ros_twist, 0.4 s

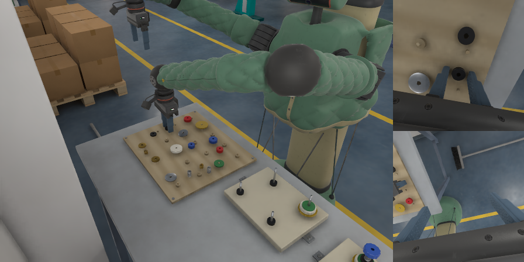R 645 -368 1091, 0 0 -100, 0 -100 0, 110. L 679 -101 842, 0 0 -100, 0 -100 0, 34. Camera 1048 765 1497, -40 -70 -59, -86 52 -3

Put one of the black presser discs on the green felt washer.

right_twist: {linear: {x: 0.000, y: 0.000, z: 0.000}, angular: {x: 0.00, y: 0.00, z: 0.00}}
right_gripper: {position: 0.110}
left_twist: {linear: {x: -0.001, y: 0.001, z: -0.001}, angular: {x: 0.00, y: 0.00, z: 0.00}}
left_gripper: {position: 0.020}
